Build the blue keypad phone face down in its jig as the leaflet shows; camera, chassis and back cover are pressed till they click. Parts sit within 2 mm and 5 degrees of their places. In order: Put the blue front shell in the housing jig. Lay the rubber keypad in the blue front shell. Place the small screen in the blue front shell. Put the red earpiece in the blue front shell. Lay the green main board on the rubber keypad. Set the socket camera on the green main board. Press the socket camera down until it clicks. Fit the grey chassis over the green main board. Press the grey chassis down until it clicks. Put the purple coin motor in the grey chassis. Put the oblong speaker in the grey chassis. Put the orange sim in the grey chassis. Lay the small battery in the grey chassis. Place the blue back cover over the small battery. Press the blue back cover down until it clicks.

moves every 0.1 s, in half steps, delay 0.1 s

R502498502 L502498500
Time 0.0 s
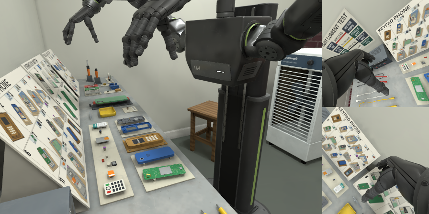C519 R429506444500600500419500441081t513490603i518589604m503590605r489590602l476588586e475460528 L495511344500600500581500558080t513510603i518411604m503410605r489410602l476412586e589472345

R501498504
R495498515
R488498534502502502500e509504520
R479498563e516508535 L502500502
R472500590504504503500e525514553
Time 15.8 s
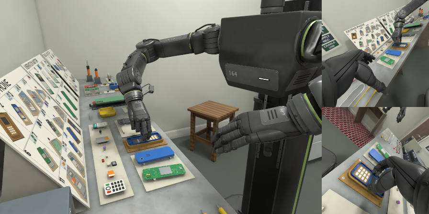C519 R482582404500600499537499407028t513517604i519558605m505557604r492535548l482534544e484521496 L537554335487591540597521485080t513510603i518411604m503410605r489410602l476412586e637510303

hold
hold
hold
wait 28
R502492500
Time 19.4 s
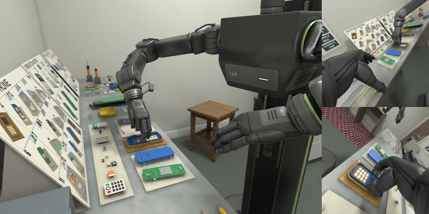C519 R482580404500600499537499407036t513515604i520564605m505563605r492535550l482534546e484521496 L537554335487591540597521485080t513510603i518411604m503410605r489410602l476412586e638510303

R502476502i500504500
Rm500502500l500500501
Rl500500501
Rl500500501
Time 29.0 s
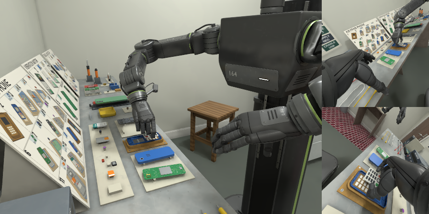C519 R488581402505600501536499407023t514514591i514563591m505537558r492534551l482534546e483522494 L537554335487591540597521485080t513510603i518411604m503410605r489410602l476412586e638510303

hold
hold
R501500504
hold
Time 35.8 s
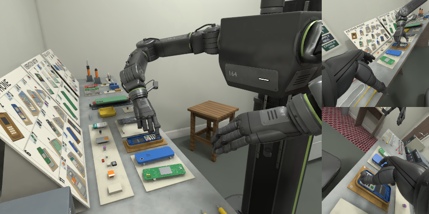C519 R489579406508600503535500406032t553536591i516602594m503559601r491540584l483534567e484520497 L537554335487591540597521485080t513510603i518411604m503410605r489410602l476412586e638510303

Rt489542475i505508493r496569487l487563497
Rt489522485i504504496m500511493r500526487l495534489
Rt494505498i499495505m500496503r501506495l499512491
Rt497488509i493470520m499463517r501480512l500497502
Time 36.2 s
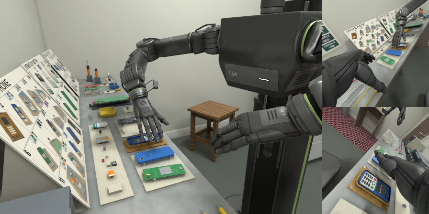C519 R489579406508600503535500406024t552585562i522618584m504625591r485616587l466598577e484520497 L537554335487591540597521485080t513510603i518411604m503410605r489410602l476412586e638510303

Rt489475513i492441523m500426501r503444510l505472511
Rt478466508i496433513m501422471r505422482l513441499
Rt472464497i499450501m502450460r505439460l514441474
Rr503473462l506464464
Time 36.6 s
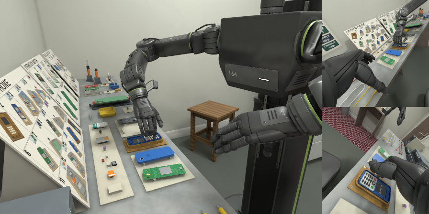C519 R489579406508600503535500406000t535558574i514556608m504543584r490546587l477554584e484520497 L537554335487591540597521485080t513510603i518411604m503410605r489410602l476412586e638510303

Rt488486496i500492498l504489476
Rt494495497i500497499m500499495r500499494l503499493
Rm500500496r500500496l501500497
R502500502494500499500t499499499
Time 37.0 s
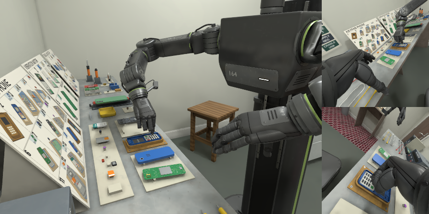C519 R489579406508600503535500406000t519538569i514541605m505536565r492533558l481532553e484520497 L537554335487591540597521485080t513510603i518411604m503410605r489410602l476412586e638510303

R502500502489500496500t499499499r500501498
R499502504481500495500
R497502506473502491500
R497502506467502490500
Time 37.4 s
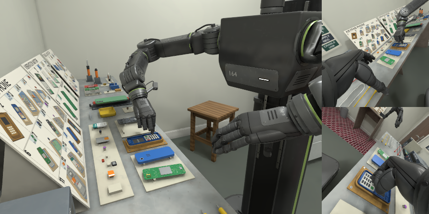C519 R489580406510599497535493407000t518537568i514540605m505537563r492534556l481532551e485521499 L537554335487591540597521485080t513510603i518411604m503410605r489410602l476412586e638510303

R497502506466504488500
R497502506467504490500
R497504506471504491500
R497508506479502494500
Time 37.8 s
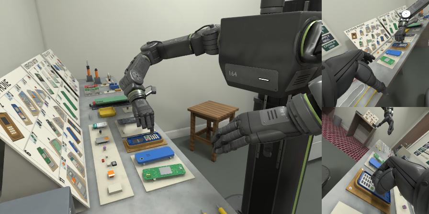C519 R488580406516596479533475409000t518537567i514540605m505537563r492534556l481532551e489524504 L537554335487591540597521485080t513510603i518411604m503410605r489410602l476412586e638510303

R499514504
R502516502
R502514500
R502510500
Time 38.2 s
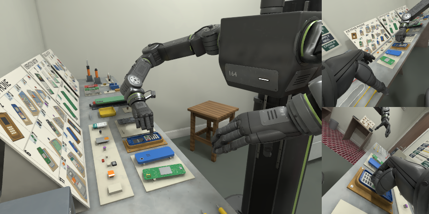C519 R488582406517594472532467411000t518537567i514540605m505537563r491534556l481532551e491526506 L537554335487591540597521485080t513510603i518411604m503410605r489410602l476412586e638510303

hold
R504502503
R506500503
R508500503
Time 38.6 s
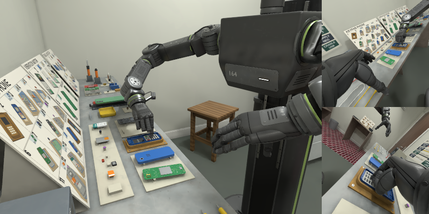C519 R488583406517594472532467411000t518537567i514540605m505537563r492534556l481532551e491527506 L537554335487591540597521485080t513510603i518411604m503410605r489410602l476412586e638510303

hold
R504496501
R502492500
R502482500
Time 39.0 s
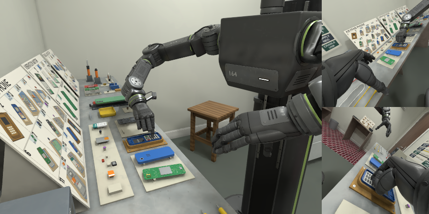C519 R489583406517594472532468411000t518537567i514540605m505537563r492534556l481532551e491527506 L537554335487591540597521485080t513510603i518411604m503410605r489410602l476412586e638510303

R502474502
R502468502
R502470502
R500478500
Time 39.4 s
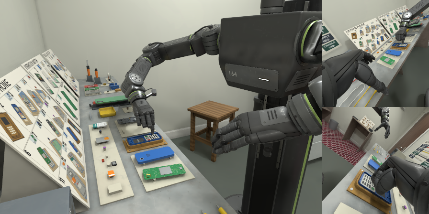C519 R489579407517594472532468411000t518537567i514540605m505537563r492534556l481532551e491526507 L537554335487591540597521485080t513510603i518411604m503410605r489410602l476412586e638510303

hold
hold
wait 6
Rt500500502i500503501
Rt499498514i498515503
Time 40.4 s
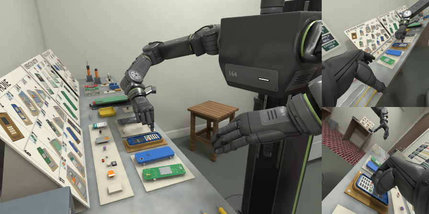C519 R489577406517594472532468411000t518537567i514540605m505537563r492534556l481532551e491525507 L537554335487591540597521485080t513510603i518411604m503410605r489410602l476412586e638510303

Rt497484532i498532503
Rt496465534i499541499
Rt496456521i500535496l501500500
Rt497466506
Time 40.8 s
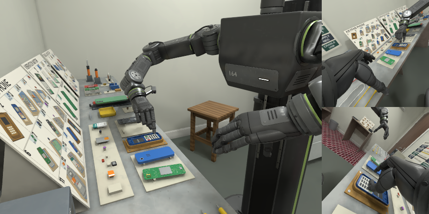C519 R489577406517594472532468411028t514516602i513576607m505537563r492534556l481532551e491525507 L537554335487591540597521485080t513510603i518411604m503410605r489410602l476412586e638510303

Rt499482499
hold
hold
R491494503502512498500t500508500i500495501
R477492502506526499500t500511497i500490499
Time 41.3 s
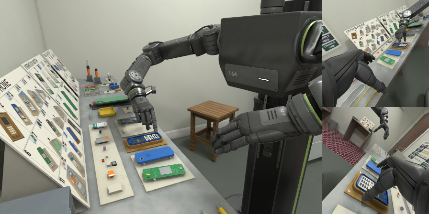C519 R489577406517594472532467411060t513490603i513589604m505537563r492534556l482532551e491525507 L537554335487591540597521485080t513510603i518411604m503410605r489410602l476412586e638510303

R461492501511544498500t500512493i500487493e501474508
R447494501515558497500t500512488i500486487
R435496499517570497500t500509495i500493497l500500499
R429498500519578497500t500512498i501489499m500500498r500500498l500500498
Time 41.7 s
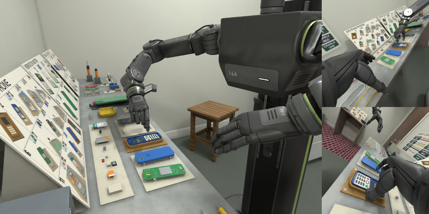C519 R483576407513596474514472405038t513505598i513573598m505537563r492534556l482532551e491522508 L537554335487591540597521485080t513510603i518411604m503410605r489410602l476412586e638510303

R425496499519582497500t500501497i500499496m501500500r500499500l500501500
R421496498519586497500t500502498i500498498r500499500
R419494496516586499500t501509498i501492498m500500498r500500499l501501499
R418496495518588499500t500497498i500502498m499500500r500501500l501500500
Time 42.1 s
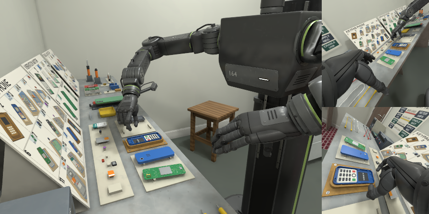C519 R472577407507598481472483405028t513511593i513567594m506537562r492533555l482533550e490519508 L537554335487591540597521485080t513510603i518411604m503410605r489410602l476412586e638510303

R415500497518588499500t500502498i500498498l500500499
R417506497518588499500t500498498i500502498m500500502r500500501l500499501
R423512498518582499500t499496499i499504499
R431518498518574499500e470514432
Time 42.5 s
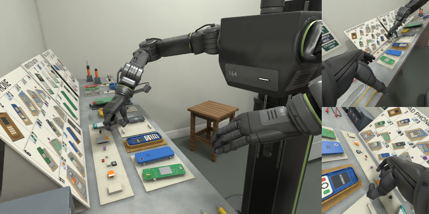C519 R458577406501599489432493427024t513514591i513565593m505537562r492534555l482533549e487521501 L537554335487591540597521485080t513510603i518411604m503410605r489410602l476412586e638510303

R443518498514560500500
R458516499512546500500
R471512501508532501500
R482506501506522501500
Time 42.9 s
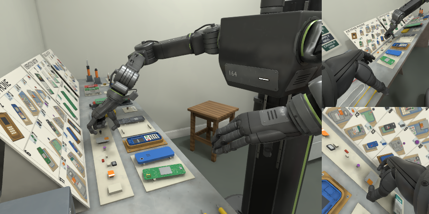C519 R448580406500600497411499455031t512509591i513570592m505537563r492534555l482532550e483523492 L537554335487591540597521485080t513510603i518411604m503410605r489410602l476412586e638510303

hold
hold
hold
hold
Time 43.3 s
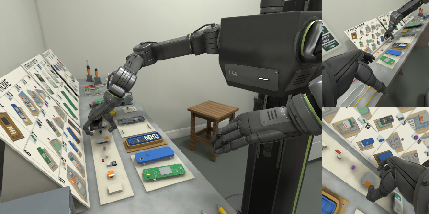C519 R446581406500600500407500464031t512509591i513570592m505537563r492534555l482532550e482524489 L537554335487591540597521485080t513510603i518411604m503410605r489410602l476412586e638510303

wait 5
R501510504
R501518504
R501528504
R500528502
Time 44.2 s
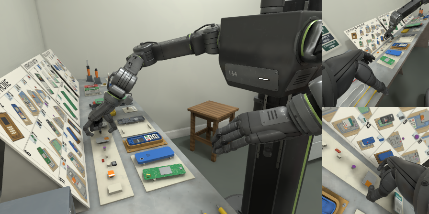C519 R446582406500600500407500464031t512509591i513570592m505537563r492534555l482532550e482525489 L537554335487591540597521485080t513510603i518411604m503410605r489410602l476412586e638510303

R502524502
R502514502
R502508502500502500500
R500506502
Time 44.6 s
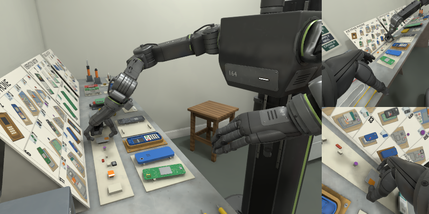C519 R446586406500600500407500464031t512509591i513570592m505537563r492534555l482532550e482526489 L537554335487591540597521485080t513510603i518411604m503410605r489410602l476412586e638510303

hold
hold
hold
hold
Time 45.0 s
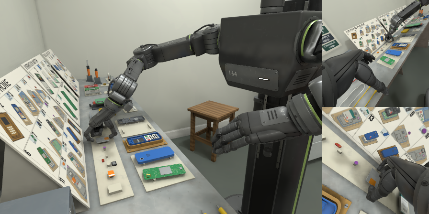C519 R446587407500600500406500465031t512509591i513570592m505537563r492534555l482532550e482527488 L537554335487591540597521485080t513510603i518411604m503410605r489410602l476412586e638510303

Rt501504500i501495500
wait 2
Rt501505500i501495500
Ri500495500
Rt500499499i500499499
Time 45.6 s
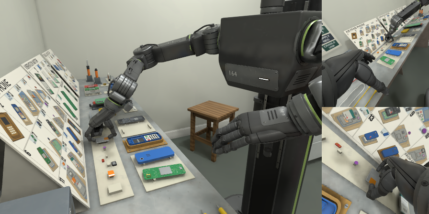C519 R446587407500600500406500465025t513513591i514564592m505537563r492534555l482532550e482527488 L537554335487591540597521485080t513510603i518411604m503410605r489410602l476412586e638510303

Rt499501499i500498499m500500498r500500499l500501499
Rm500500497r500500498l500500498
R502498500t500502500r500500497
R502492500i500498500m500500497l501500498
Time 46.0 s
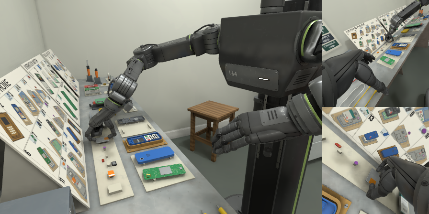C519 R446587407500600500406500465024t513514590i514563591m505537561r492534554l482533549e482527488 L537554335487591540597521485080t513510603i518411604m503410605r489410602l476412586e638510303

R502484502
R502474502t500502499i500497499m500500498r500501499l500501498
R510464502t500503499r500501499
R525456498496500497500
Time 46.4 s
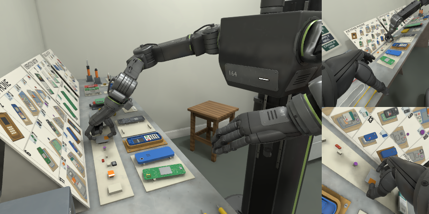C519 R446585407500600500406500465023t513514591i513563592m505537558r492534552l482533547e482526489 L537554335487591540597521485080t513510603i518411604m503410605r489410602l476412586e638510303

R546456494492498497500
R567464492489500496500e503488517
R585474491485500495500e505494517
R597486489483500493500
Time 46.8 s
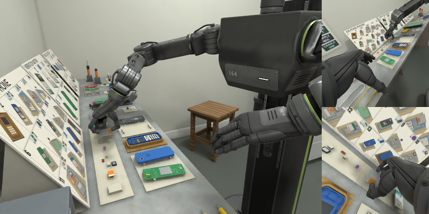C519 R451579406501600497407500465023t513514591i513564592m505537558r492534552l482534546e482524491 L537554335487591540597521485080t513510603i518411604m503410605r489410602l476412586e638510303

R602502488483500493500
R597522489483500493500
R585536491485500493500
R568536492487500494500
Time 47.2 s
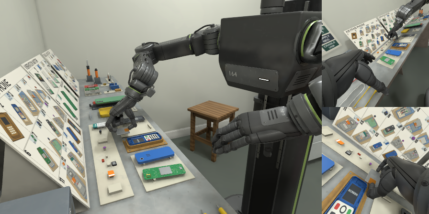C519 R467578403504599488406499465023t513514591i513564592m505537558r492534552l482534546e483525493 L537554335487591540597521485080t513510603i518411604m503410605r489410602l476412586e638510303

R552530495
R535520496494498497500
R523512498
hold
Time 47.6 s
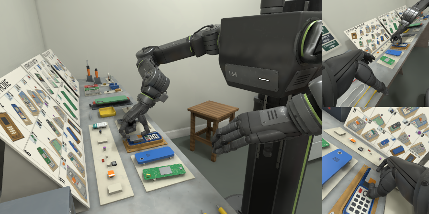C519 R476583402506598482406500465023t513514591i513564592m505537558r492534552l482534546e484530493 L537554335487591540597521485080t513510603i518411604m503410605r489410602l476412586e638510303

R506502501498500500500
R502500502
hold
hold
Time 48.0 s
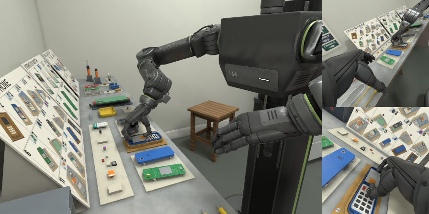C519 R477584402507598481407500464023t513514591i513564592m505537558r492534552l482534546e485530493 L537554335487591540597521485080t513510603i518411604m503410605r489410602l476412586e638510303

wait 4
R501502506496500499500
R503504509494500497500
R503506509
hold
